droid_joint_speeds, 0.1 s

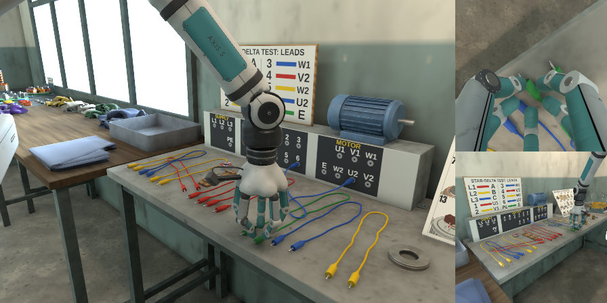R joints 14 47 95 0 38 -34, 610 -134 35, 0 0 -100, 94 34 0, 29, tips 0 -23 146, 22 -7 147, 13 18 147, -13 18 147, -22 -7 147. Torso joints 701. Camera 290 -667 403, 40 86 -31, 91 -42 -1

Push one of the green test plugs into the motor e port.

[0.00, 0.11, -0.03, 0.00, -0.08, 0.00, 0.82, 0.000, 0.000, 0.000, 0.000, 0.000, 0.000, 0.000, 0.000, 0.000, 0.000, 0.000, 0.000, 0.000, 0.000, 0.000, 0.000]
